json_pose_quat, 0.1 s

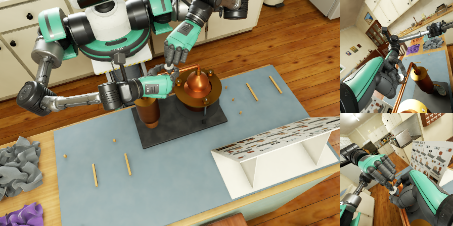R 412 136 320, -75 52 -41, 58 82 -3, 15, tips 17 25 124, 17 65 125, 7 45 63, -10 43 56, -22 42 51. L 406 142 337, 14 -33 -93, -57 74 -35, 0, tips 21 -44 81, 17 -48 124, 6 -44 74, -10 -40 66, -22 -38 60. Base. Camera 930 13 929, -51 11 -85, 31 95 -7
{"right": {"position": [0.412, 0.136, 0.320], "rotation": [0.523, -0.260, -0.797, -0.153], "gripper": 0.015, "thumb": [0.017, 0.025, 0.124], "index": [0.017, 0.065, 0.125], "middle": [0.007, 0.045, 0.063], "ring": [-0.010, 0.043, 0.056], "little": [-0.022, 0.042, 0.051]}, "left": {"position": [0.406, 0.142, 0.337], "rotation": [0.016, -0.308, 0.934, -0.182], "gripper": 0.000, "thumb": [0.021, -0.044, 0.081], "index": [0.017, -0.048, 0.124], "middle": [0.006, -0.044, 0.074], "ring": [-0.010, -0.040, 0.066], "little": [-0.022, -0.038, 0.060]}, "base": [0.000, 0.000, 0.000]}

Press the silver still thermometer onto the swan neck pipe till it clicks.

{"right": {"position": [0.414, 0.136, 0.317], "rotation": [0.524, -0.261, -0.797, -0.151], "gripper": 0.000, "thumb": [0.018, 0.048, 0.117], "index": [0.019, 0.043, 0.117], "middle": [0.007, 0.044, 0.063], "little": [-0.021, 0.042, 0.051]}, "left": {"position": [0.408, 0.142, 0.324], "rotation": [0.011, -0.308, 0.936, -0.172], "thumb": [0.021, -0.044, 0.080], "index": [0.019, -0.038, 0.120], "ring": [-0.010, -0.039, 0.067]}}
